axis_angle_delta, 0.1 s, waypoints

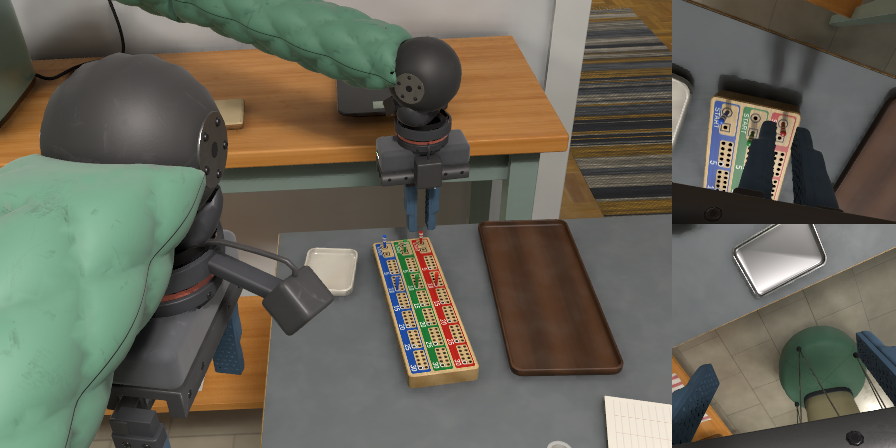R 634 95 246, 0 0 -100, 0 -100 0, 110. L 735 613 57, 0 0 -100, 96 29 0, 14. Camera 798 -200 626, -18 80 -57, 98 18 -5

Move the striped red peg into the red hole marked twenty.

right position: 0.0 0.0 0.0; rotation: 0.60 -0.80 0.06 0.1
left position: -0.1 -0.1 -1.4; rotation: -0.15 0.63 0.76 0.4
